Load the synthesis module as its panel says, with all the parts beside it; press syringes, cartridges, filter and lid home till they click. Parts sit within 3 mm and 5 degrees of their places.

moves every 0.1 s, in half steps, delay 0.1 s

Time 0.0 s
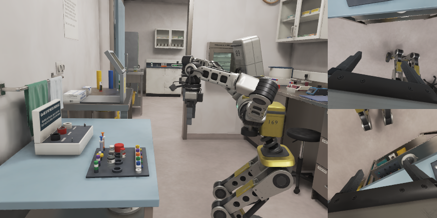C512 R534563617500600500478500403110e580520671 L531569516500600500522500598110e592530481

hold
R500496500 L500496500
R500484500e500484500 L500484500e500484500
R500470500e500468500 L500470500e500468500
R500458500e500460500 L500458500e500460500
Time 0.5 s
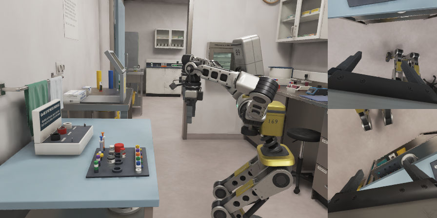C512 R534560617500600500478500403110e580519671 L531566516500600500522500597110e592529481

R500450500e500458498 L500450500e500456502
R500450500e500456498 L500450500e500454502
R500456500e500456498 L500456500e500456502
R500462500e500460500 L500460500e500458500
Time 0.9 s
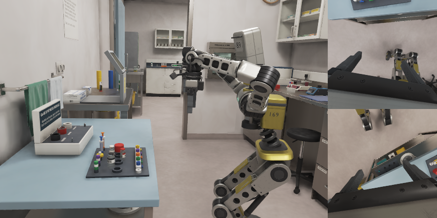C512 R535549617500600500478500403110e580509671 L531556516500600500522500597110e592519481

R500460500e500460500 L500460500e500460500
R500462500e500460500 L500462500e500462500
R500462500e500462500 L500464500e500462500
R500464500e500462500 L500464500e500462500
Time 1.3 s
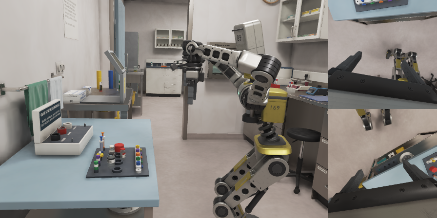C512 R534541617500600500478500403110e580500671 L531547516500600500522500597110e592510482

R500464500e500462502 L500462500e500462500
R500470500e498464504 L500470500e500466496
R500482500e498474504 L500484500e498478496
hold
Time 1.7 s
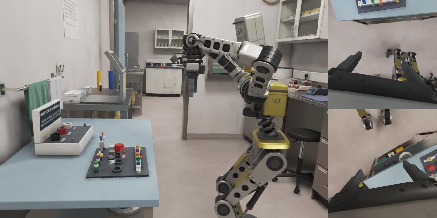C512 R535533617500600500478500403110e580492671 L531540516500600500522500597110e592502481

hold
hold
R500498500
hold
B501500502
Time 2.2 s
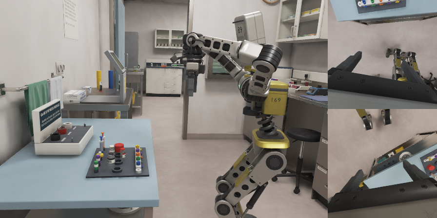C512 R534533617500600500478500403110e580491671 L531540516500600500522500597110e592501481

B504500508
B508500518
B513500527
L500500498 B518501536
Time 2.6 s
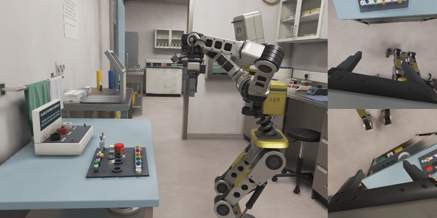C512 R531533614500600500481500402110e576491670 L532540513500600500519500598110e594501480

B522501544
R498500498 B525501551
B527501558
R500500498 B530502564
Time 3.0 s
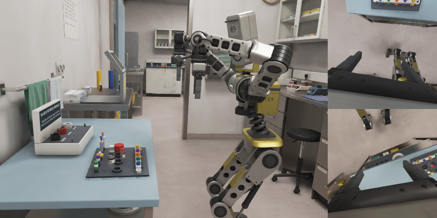C512 R520533600500600500495500400110e557491664 L535540501500600500504500600110e600501477

L500500498 B533502569
B536502573
B537503576
L502500500 B538503579
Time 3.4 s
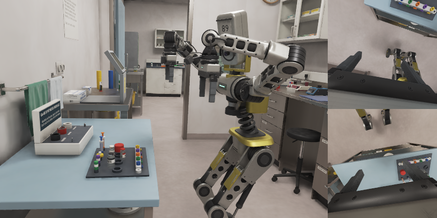C512 R506533577500600500517500402110e530491648 L543540484500600500483500598110e611501475

B538503580
B538503579
B537503578
B536503576
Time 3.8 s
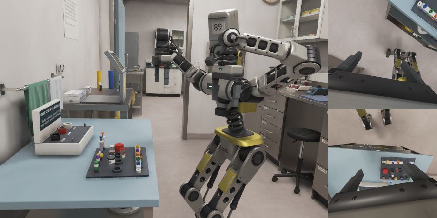C512 R497533548500600500541500409110e503491623 L556540467500600500459500591110e624501475

B535502573
L500500500 B533502568
B530502563
B527502557
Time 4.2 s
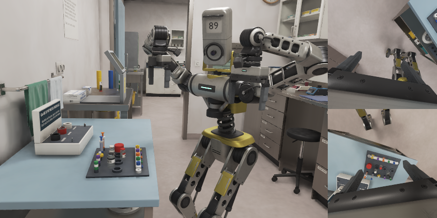C512 R495533522500600500560500420110e485491595 L571540454500600500440500580110e636501478

L500500500 B524501550
B520500542
B516500534
R500500502 B512500526
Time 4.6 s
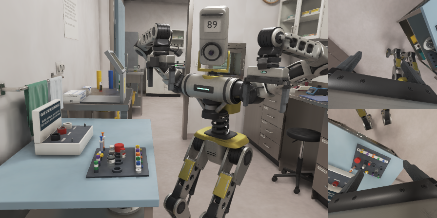C512 R498533504500600500571500430110e476491573 L582540448500600500429500570110e643501481

L500498500 B508500517
R498500502 L498498500
hold
hold
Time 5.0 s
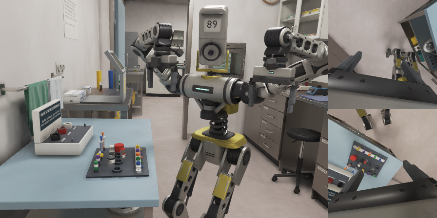C512 R498533499500600500574500433110e473491565 L585540447500600500426500567110e645501483

L500500500
hold
hold
R479506511492502507500
R456512523483504515500
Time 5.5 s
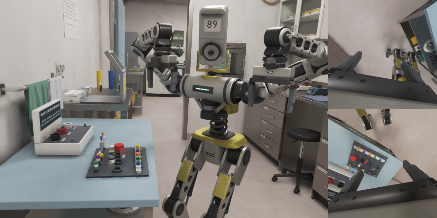C512 R498533499500600500574500433110e473491566 L585540447500600500426500567110e645501483

R432516538474508524500
R417520545468510532500
R409522548468510534500e464498602
R407522548468510536500e470504600
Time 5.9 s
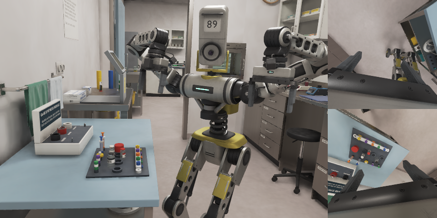C512 R485537506482597482570500429110e465490582 L585540447500600500426500567110e645501483

R409524548468510536500e472516596
R411522549470510536500
R417518545472510534500
R429516540476508531500
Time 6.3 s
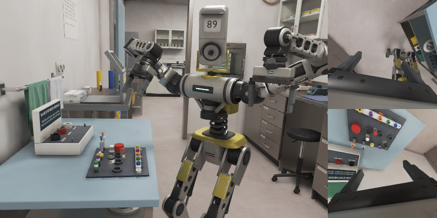C512 R464542517455581462564500423110e458493603 L585540447500600500426500567110e645501483

R448512529483506523500
R465508520489504515500
R481504509495504510500
hold
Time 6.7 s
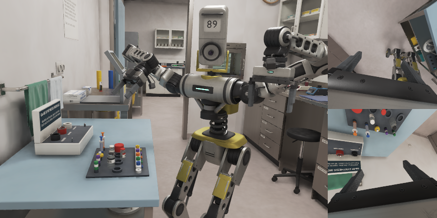C512 R452545524440565454561499421110e454500614 L585540447500600500426500567110e645501483

R500500500
hold
hold
hold
R504506498495512490500e502494492
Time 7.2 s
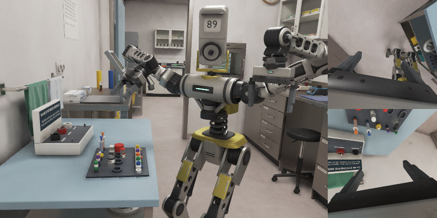C512 R451545524439564454560500420110e454500614 L585540447500600500426500567110e645501483

R508516497487524479500
R510526495480538471500
R512532495474548464500
R514534493474554462500e496496466
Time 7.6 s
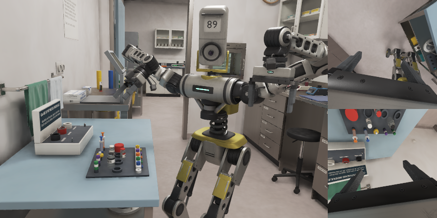C512 R453548524440569459544485412110e454500611 L585540447500600500426500567110e645501483

R516534493474556462500e498496464
R516532493474556464500e498502468
R514532495474558466460e496506470
R514532495476560468460e496508468
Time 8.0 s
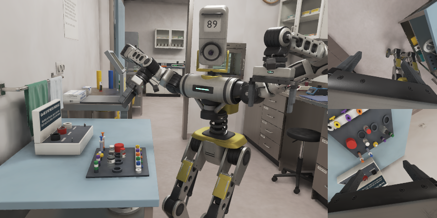C512 R456556522446578468497460408110e454500603 L585540447500600500426500567110e645501483

R514534493476560468460e496508470
R514534493478560471466
R514534493478562471500
R516534493480564473500
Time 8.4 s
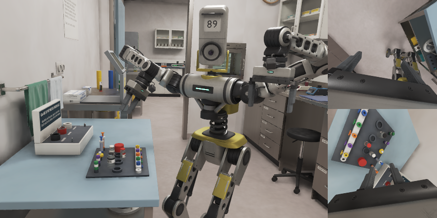C512 R459563521453585477448452429036e453501596 L585539447500600500426500567110e645501483

R516532493480564473500
R516532493482564475500e499510478
R514534493484566475500e499510478
R514534493483566477500e497514478
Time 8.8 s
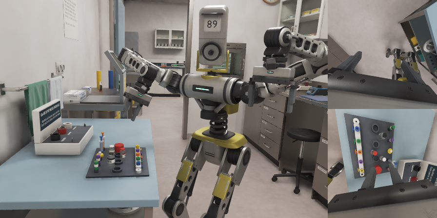C512 R463571519462591485413459472036e452504590 L585540447500600500426500567110e645501483

R516536493485566479500e495516480
R516536493487568479500e497516480
R516536493487568479500e497516482
R516536493489568479500
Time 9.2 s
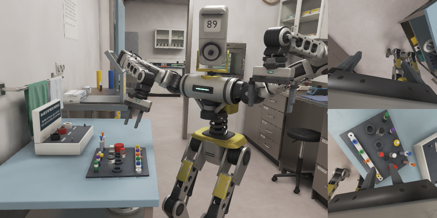C512 R466578518472596492406475523036e451508585 L585540447500600500426500567110e645501483

R516536493491568479500
R514536493493568482500
R517536491495570484500
R517536491495570484500
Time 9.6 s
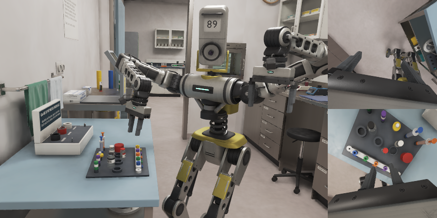C512 R470587516484599497428491569036e450512581 L585540447500600500426500567110e645501483

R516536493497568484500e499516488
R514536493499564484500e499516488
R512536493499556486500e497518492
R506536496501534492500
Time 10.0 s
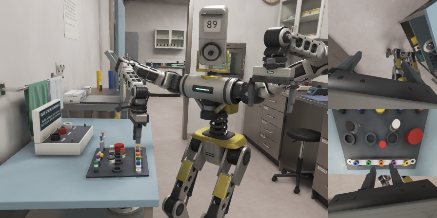C512 R473595514496600500472499596036e450517578 L585540447500600500426500567110e645501483

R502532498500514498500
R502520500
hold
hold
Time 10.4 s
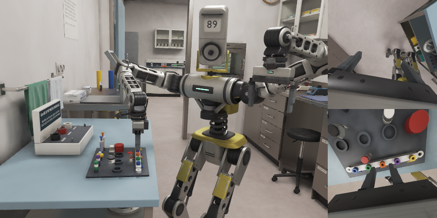C512 R474601514500600500488500599036e450520576 L585540447500600500426500567110e645501483

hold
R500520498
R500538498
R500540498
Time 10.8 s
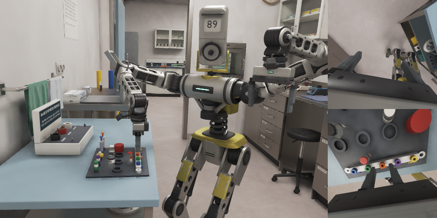C512 R475604514500600500488500599036e450521576 L585540447500600500426500567110e645501483

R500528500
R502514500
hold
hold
